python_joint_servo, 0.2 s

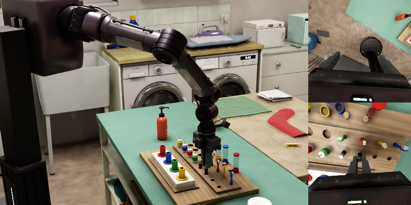R joints 65 68 -111 76 -45 0 112, 392 -482 75, 0 0 -100, -19 -98 0, 11. L joints -1 135 22 124 -73 46 141, 369 299 534, 0 0 -100, 0 -100 0, 110. Torso joints 921. Base. Camera -718 -1385 809, 65 69 -32, 72 -69 -3
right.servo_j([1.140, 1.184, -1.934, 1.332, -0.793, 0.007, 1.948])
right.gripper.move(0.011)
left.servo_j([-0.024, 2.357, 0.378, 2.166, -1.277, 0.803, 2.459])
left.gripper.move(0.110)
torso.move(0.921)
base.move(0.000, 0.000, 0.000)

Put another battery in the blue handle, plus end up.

right.servo_j([1.253, 1.245, -1.988, 1.431, -0.845, -0.010, 1.971])
right.gripper.move(0.000)
left.servo_j([-0.019, 2.360, 0.379, 2.163, -1.282, 0.810, 2.455])
torso.move(0.919)
